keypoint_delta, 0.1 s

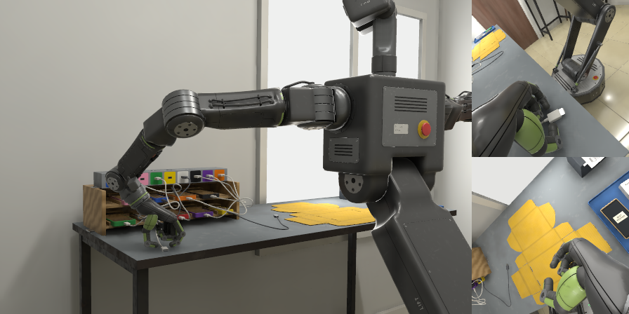R 526 38 1806, -77 42 -48, 1 77 64, 8, tips 17 30 107, 18 64 108, 6 44 74, -10 40 66, -21 39 59. L -189 301 1191, 6 98 -18, -94 -1 -35, 15, tips 18 -26 106, 17 -68 108, 7 -43 74, -10 -40 66, -22 -39 59. Base. Camera 303, 0 5 100, 100 -1 0

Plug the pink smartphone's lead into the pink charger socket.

R500500500500497498500504503t500500500i500500500m500500500r500500500l500500500 L500509500505500501497500498t500500500m500500500r500499499l500500500 B500500500
